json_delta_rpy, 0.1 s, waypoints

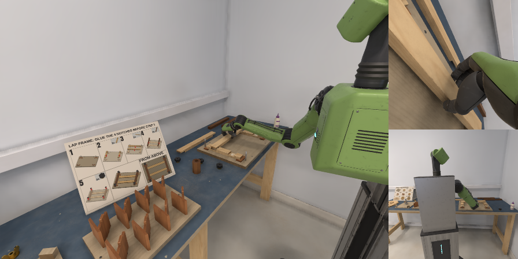R 546 -520 53, -3 -54 -84, 96 -24 12, 34, tips 15 22 124, 24 71 126, 6 71 125, -10 43 55. Base. Camera 241 600 567, 43 -82 -37, -89 -45 -3

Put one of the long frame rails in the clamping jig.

{"arm": {"position": {"x": 1.2, "y": 3.8, "z": -5.0}, "rotation": {"roll": 0.1, "pitch": 0.1, "yaw": 0.0}, "grip": 0.21, "thumb": {"thumb_x": 2.2, "thumb_y": 25.8, "thumb_z": -7.8}, "index": {"index_x": -1.4, "index_y": -13.7, "index_z": -4.0}, "middle": {"middle_x": -0.7, "middle_y": -11.3, "middle_z": -3.5}, "ring": {"ring_x": 0.0, "ring_y": -0.1, "ring_z": 0.2}}}
